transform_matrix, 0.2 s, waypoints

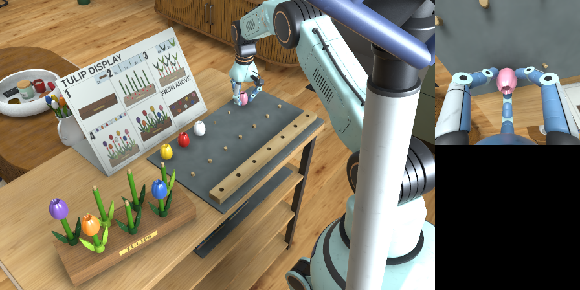R 540 -301 33, 0 0 -100, 72 69 0, 32, tips 0 -26 145, 20 12 145, -21 12 144. Base. Camera -118 590 833, 48 -55 -68, -76 -65 0
matrix: -0.694 0.720 0.000 0.540 0.720 0.694 -0.004 -0.301 -0.003 -0.003 -1.000 0.033; gripper: 0.032; thumb: 0.000 -0.026 0.145; index: 0.020 0.012 0.145; middle: -0.021 0.012 0.144
base: 0.000 0.000 0.000

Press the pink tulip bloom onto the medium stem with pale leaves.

matrix: -0.696 0.718 -0.003 0.539 0.718 0.696 -0.004 -0.301 -0.001 -0.005 -1.000 0.031; gripper: 0.014; thumb: 0.000 -0.002 0.134; index: -0.008 -0.005 0.126; middle: 0.008 -0.005 0.127
